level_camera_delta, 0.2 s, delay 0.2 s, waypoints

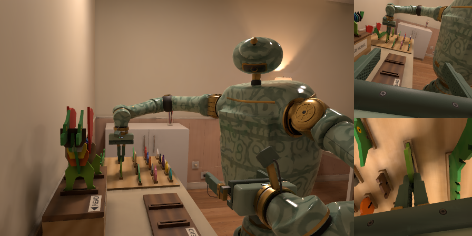R -249 348 1188, 1 100 0, -97 1 -24, 6. L 134 188 536, -25 1 97, 97 0 25, 110. Base. Camera 428, 0 12 99, 100 -4 0

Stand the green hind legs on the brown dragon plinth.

R500489500500500500495 L500501501 B500500500
